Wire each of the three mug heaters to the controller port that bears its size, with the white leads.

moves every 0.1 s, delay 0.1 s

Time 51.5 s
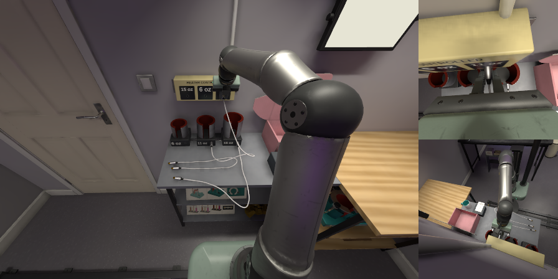C543 R519585417499586551600500502016e543534299 E499543

hold
R500500500500500500514
hold
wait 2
R500498499
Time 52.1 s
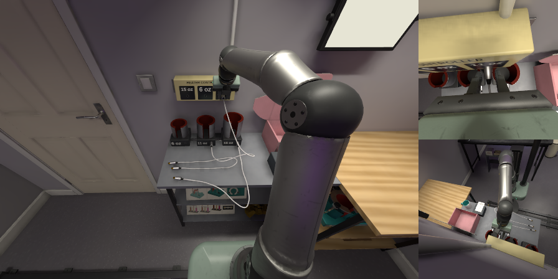C543 R519585417499586551600500502030e543534299 E499543

R500493497
R498488495500499500500
R494484493500497500500
R487485488500494500500
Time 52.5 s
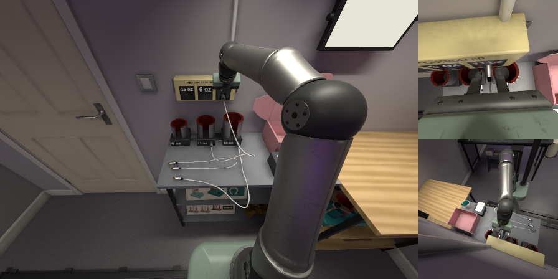C543 R518581415498586551600500503030e543533298 E499543

R474493481500489500500
R464501475500485500500
R458506472500482500500
R456508470500480500500
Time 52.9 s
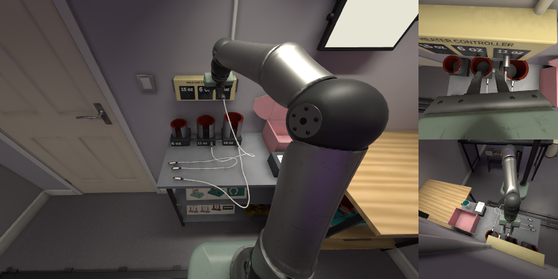C543 R505579406489586550598500522030e541531292 E499543

R455509469500480500500
R455510469500480500500
R455510469499480500500
R456509469499481501500
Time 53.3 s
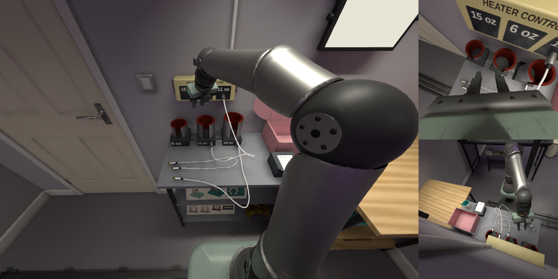C543 R485583392474586545586499551030e539528285 E499543

R456509469500480501500
R456510470500480500500
R459513472500480500500
R466519475500480501500
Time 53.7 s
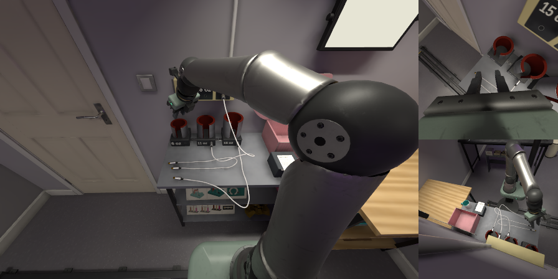C543 R466588379462586535567499574030e537528282 E499543

R478531483499481500500e507505517
R488541491499481500500
R496548496500481501500
R498551496500480501500
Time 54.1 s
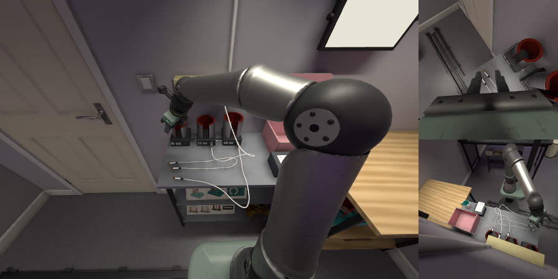C543 R457603372453586522542500591030e539530290 E499543

R500552498500481500500
R500552498500481500500
R500551497500482500500
R500547498500484500500
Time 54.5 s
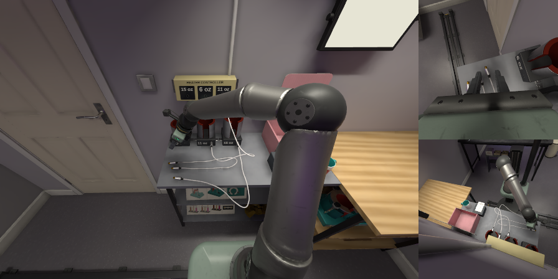C543 R457626371449585507513500599030e545538307 E499543

R500538498500489500500
R500529499500494500500
R500518500
R500510500
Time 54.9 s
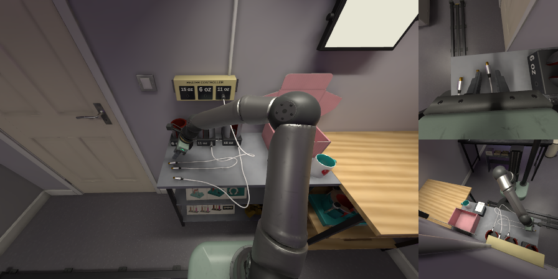C543 R457642370448585499499500600030e548547320 E499543

hold
hold
hold
R499506500500498499500
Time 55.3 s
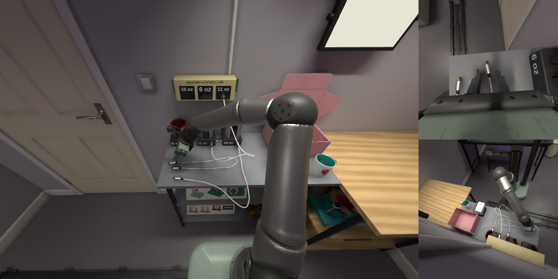C543 R457643370448585499499500600030e548548321 E499543

R497513500500495499500
R495520499500494499500
R495523498501494498500
R495522499501496498500
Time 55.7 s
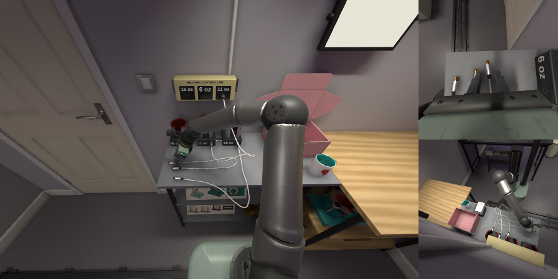C543 R455650370450586496492500600030e547551325 E499543

R497518500500498499500
R498511500
R499506500
R499503500
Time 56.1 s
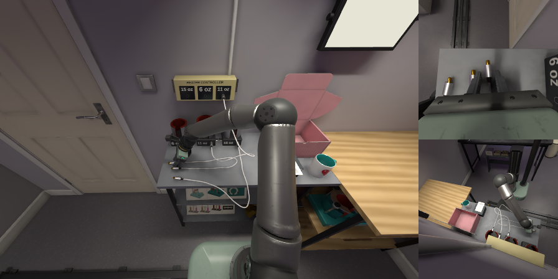C543 R454657370451587494488500599030e544556329 E499543

hold
R500500500
R500500500500500500470
R500500500
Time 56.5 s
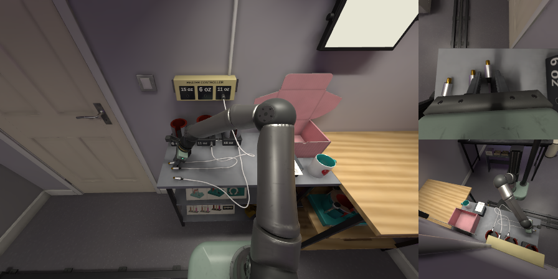C543 R454657370451587494488500599025e544556330 E499543

hold
hold
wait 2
R500494500
R500488500
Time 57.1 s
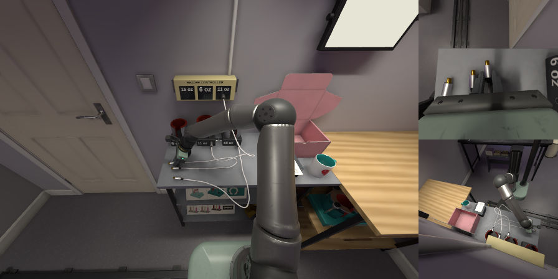C543 R454657370451587494488500599016e544556330 E499543

R500480500500502500500
R501475501500504500500
R502478503500510500500
R502485505500517501500
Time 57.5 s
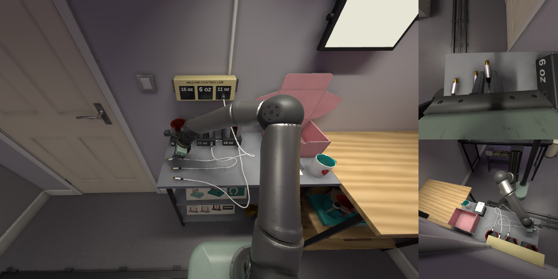C543 R454648370451587497494500600016e544551325 E499543

R503490506500522501500
R505493507500525500500
R505495508501527500500
R505495508501527500500
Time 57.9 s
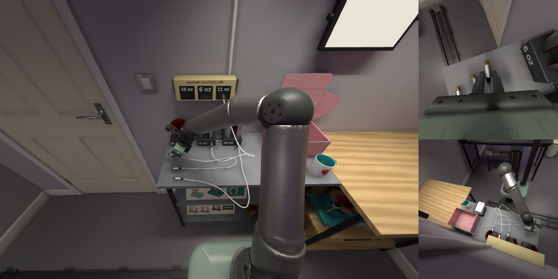C543 R456644373452587514529500596016e540543316 E499543

R506495507501527500500
R506496507500527500500
R506498507500527500500
R507501507500527500500
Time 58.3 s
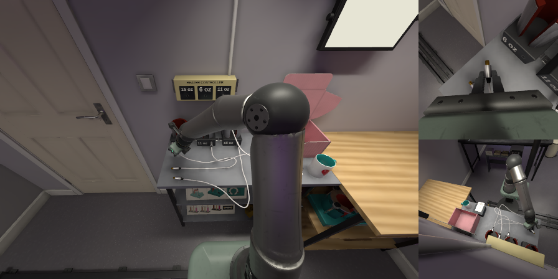C543 R458642376462586533565500576016e529537304 E499543

R508504507501526500500
R508508507501526500500
R508510507500527500500
R508510507500527499500
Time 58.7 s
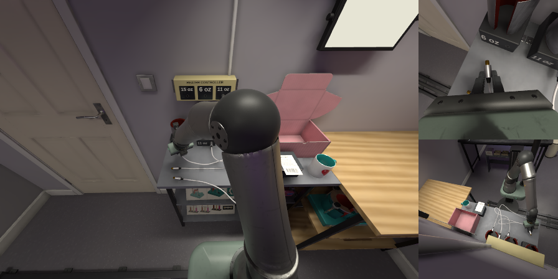C543 R462645379477586546590500544016e514535295 E499543

R508510508501526499500
R508511509501524499500
R506511512500517500500
R503511516500510500500
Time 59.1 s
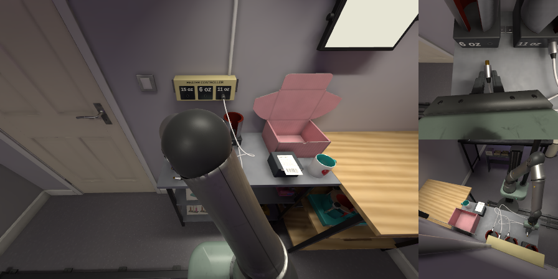C543 R465649383496586551600500508016e497540289 E499543

R502509515500505500500
R500506511
R500503506
R500501502
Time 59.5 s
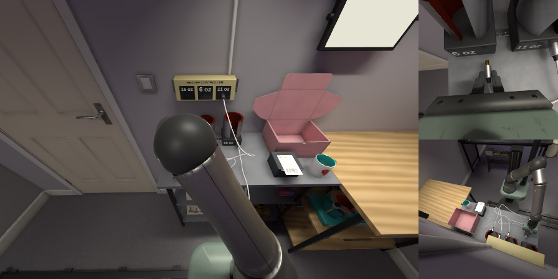C543 R466652389499586551600500501016e492544293 E499543

hold
R500500500
hold
hold
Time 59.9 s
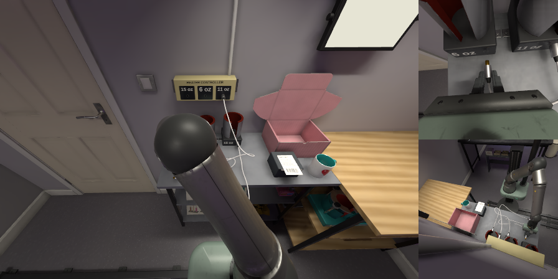C543 R466652389499586551600500501016e492545294 E499543

R500500503
R499500507
R499500510
R500500511
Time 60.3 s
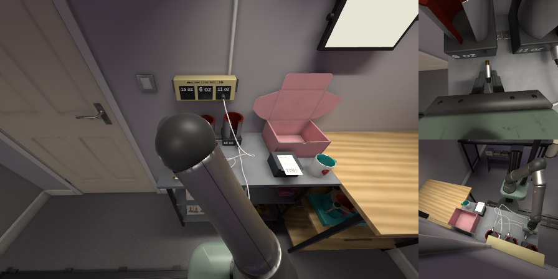C543 R465652391499586551600500502016e492545295 E499543

R500500511
R500500509
R499500507
R500500505
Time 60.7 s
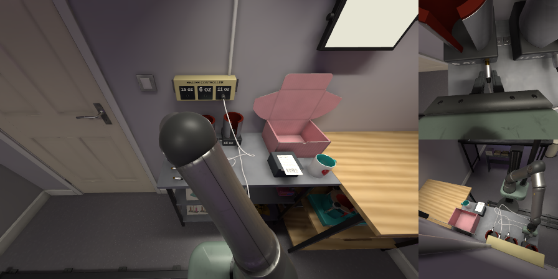C543 R465652396499586551600500502016e492547298 E499543

R500500503500500500500
Re503500503
hold
hold
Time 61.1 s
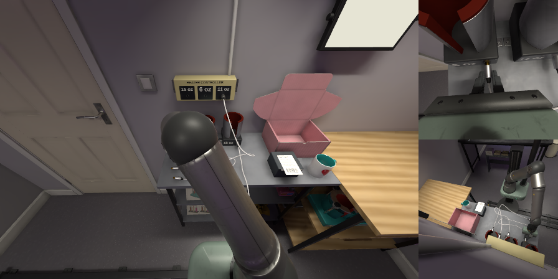C543 R465652396499586551600500502016e492547300 E499543

R500500505
R500500509
R500500510
R500499512
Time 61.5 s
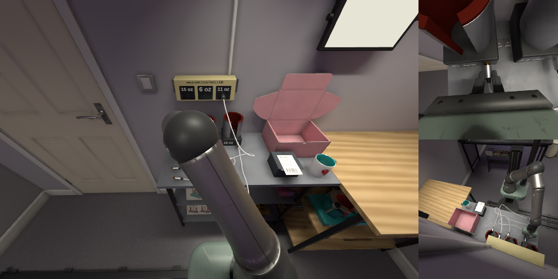C543 R465652397500587550600500501016e493547301 E499543

R500499513
R500500512
hold
hold
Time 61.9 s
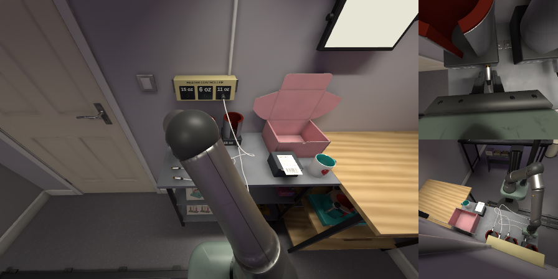C543 R465652399500587549600500501016e493548303 E499543

R500501505
R500501501502500500510
R500501500502500500506
hold
R500500497
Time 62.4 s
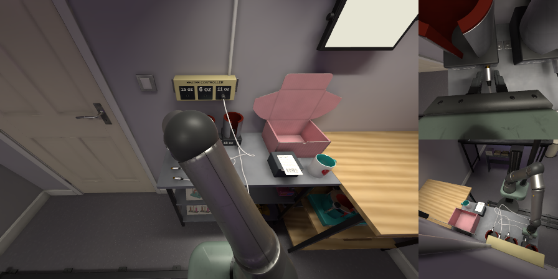C543 R465652398500586551600500501025e493548301 E499543

R500500496
hold
hold
hold
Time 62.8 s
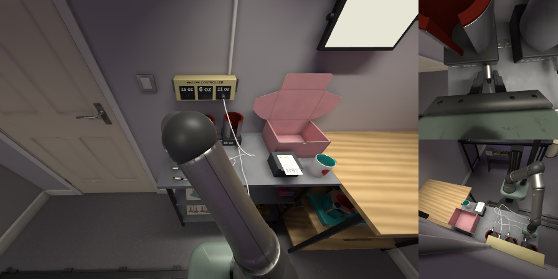C543 R465652397499586551600500502022e492547300 E499543

R500500500500500500478
hold
hold
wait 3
R500499503
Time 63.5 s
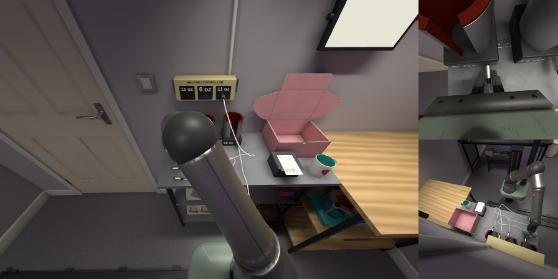C543 R465652397499586551600500502016e492547300 E499543

R500499506
R500500508
R500500510
R500500511
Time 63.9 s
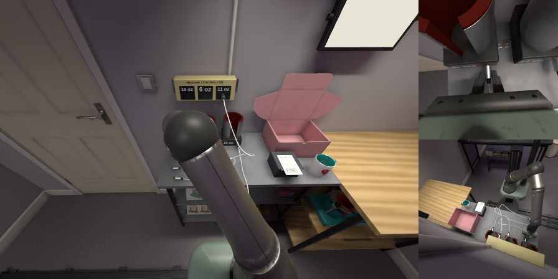C543 R465652398500586550600499502016e493548302 E499543

R500500508
hold
hold
R500500503
R500500499
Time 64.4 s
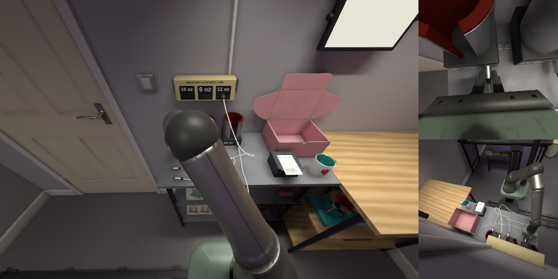C543 R465652399500587550600499502016e493548303 E499543

R500500498
hold
hold
R500500498499500500514
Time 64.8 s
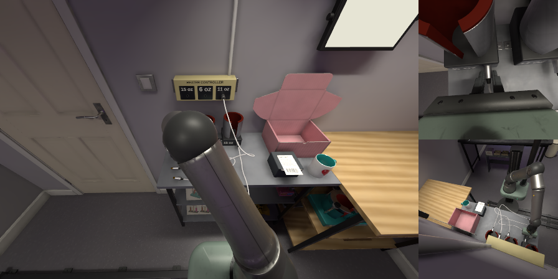C543 R465652398499586552600500502016e493548301 E499543

hold
R500500498500500500500
hold
R500498499
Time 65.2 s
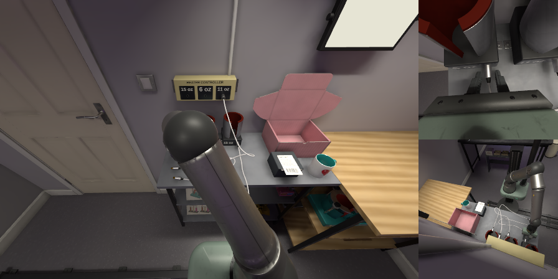C543 R465652398499586551600500502030e493547301 E499543

R500494499
R500487497500499500500
R500480494500497500500
R499480489500491500500
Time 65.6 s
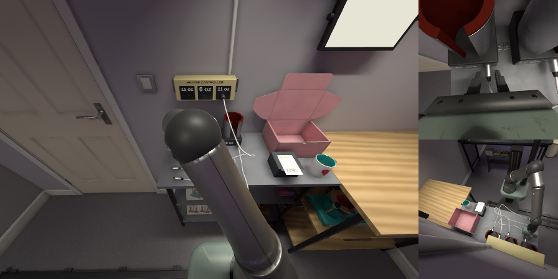C543 R465648397499586551600500503030e494546299 E499543

R498483485500484500500
R499487482499479500500
R499490479499475500500
R499492478500473500500
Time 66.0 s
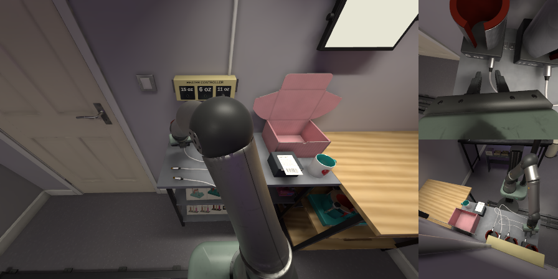C543 R464641390485586549596500529030e506539296 E499543

R498491477500473500500
R498493477499474500500
R498495477499473500500
R498498479499473500500
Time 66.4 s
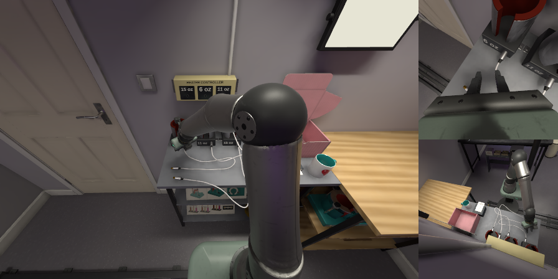C543 R464638380468586539576499565030e523534297 E499543

R499502480499473500500
R499504480499473500500
R499504480499473500500
R499504480499474501500
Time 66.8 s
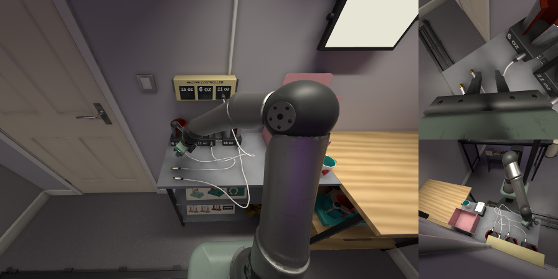C543 R463638370455587522543499590030e536534301 E499543

R500505480499476501500
R501507481500481500500
R501510484500488500500
R501509488499494500500
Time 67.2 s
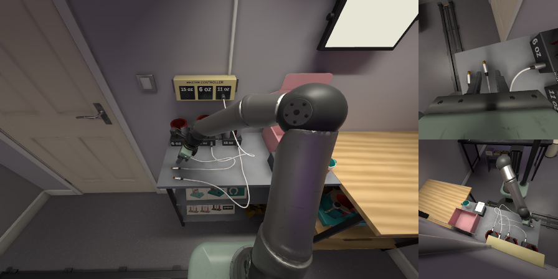C543 R463641362450587507512499599030e545537306 E499543

R501507493
R500505496
hold
hold
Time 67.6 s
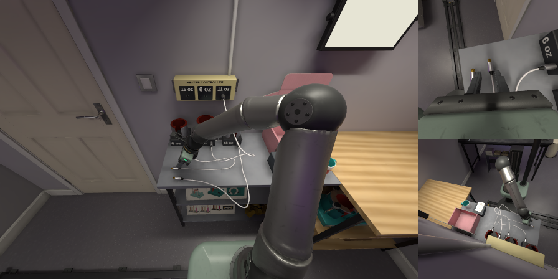C543 R464644359450587504509500600030e546538308 E499543

hold
R497506501500498500500
R494513503500497499500
R492520504500496498500
R491523503501495498500
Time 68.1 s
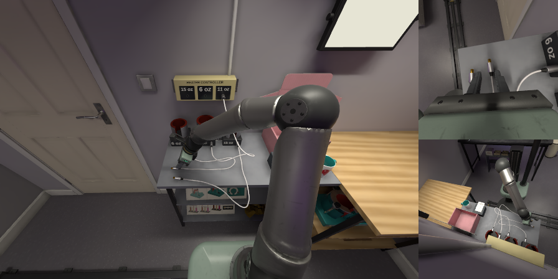C543 R462647359451587503507500600030e545540311 E499543

R493522502
R496517502500499500500
R498511500
R499507500
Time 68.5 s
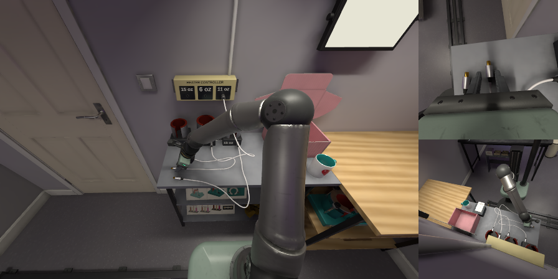C543 R459656361452588501502500600030e542545318 E499543

hold
hold
R500500500500500500470
hold
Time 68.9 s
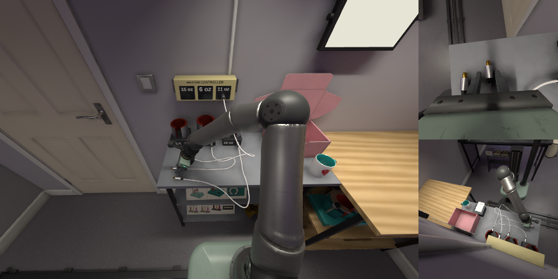C543 R459657360452588501502500600030e542546319 E499543

hold
hold
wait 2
R500494500
R500487500
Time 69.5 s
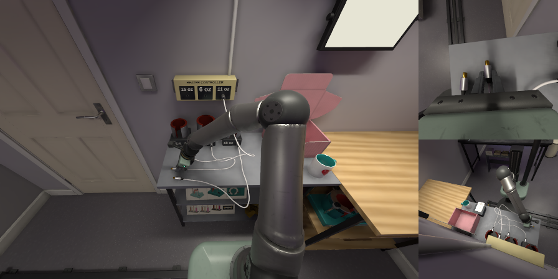C543 R459657360452588501502500600017e542546319 E499543

R501477501500502500500
R502468502500504500500
R503460504500509500500
R504455507500516500500
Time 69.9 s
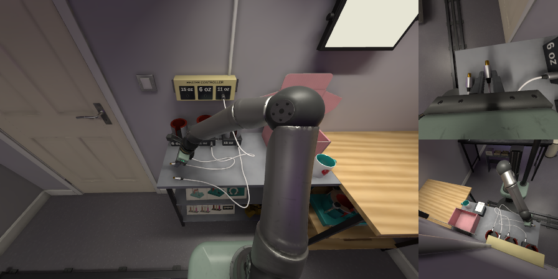C543 R460645361452588503507500600017e543541313 E499543

R506452509500521500500
R507450510501523500500
R508449510501524501500
R508449510500525501500
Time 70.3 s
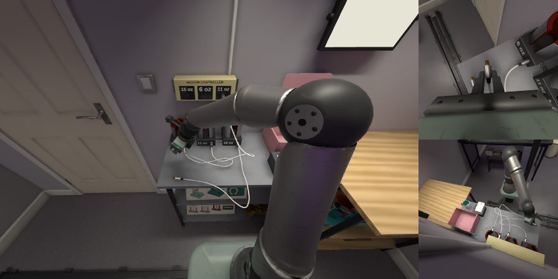C543 R462623365455587520538499592017e539531293 E499543

R509450511500525500500
R510452512500525500500
R515457516500525500500
R521464523501525500500
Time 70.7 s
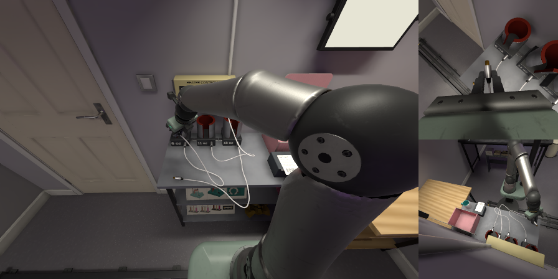C543 R467602370465587535570499571017e535527277 E499543

R529473530501525501500
R535480535500525501500
R537484538500525500500
R536484538501525500500
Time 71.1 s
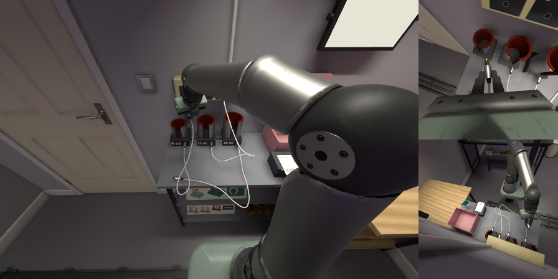C543 R480590384481587546592500539017e535527277 E499543

R534485536501524500500
R531488535500521500500
R522494532500514500500
R511500526501508500500
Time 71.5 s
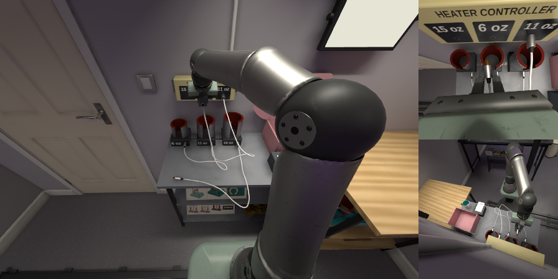C543 R495584400497587550600500506017e535529287 E499543

R504502518
R501502511
R500501505
hold
